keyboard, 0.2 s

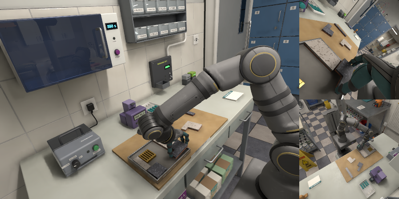R 52 442 489, 8 99 6, 72 -10 68, 71, tips 13 -1 105, 18 82 105, 3 83 105. Base. Camera 494, -5 41 91, 99 13 0

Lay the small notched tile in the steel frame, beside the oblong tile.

> f6 w1 x15
